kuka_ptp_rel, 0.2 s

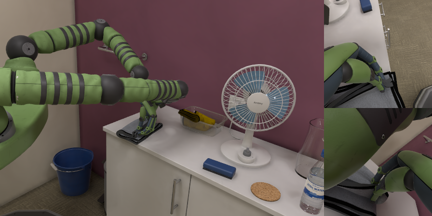R joints -12 100 56 31 -28 77 -110, 620 257 841, -4 29 -96, -75 62 22, 4, tips 14 27 146, 25 44 145, 5 47 146. L joints 42 65 55 112 -88 43 38, 552 125 840, -36 -8 -93, -81 51 27, 3, tips 13 -33 146, 23 -51 143, 6 -52 143. Torso joints 520. Camera 490 -1028 1429, 13 92 -38, 99 -11 7

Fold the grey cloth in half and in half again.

R: PTP_REL {A1 0.61, A2 -0.27, A3 -0.13, A4 0.91, A5 -0.05, A6 -0.29, A7 0.03}
R: GRIP(0.0)
L: PTP_REL {A1 -0.52, A2 0.24, A3 -0.16, A4 -0.26, A5 -0.19, A6 0.01, A7 0.39}
L: GRIP(0.0)
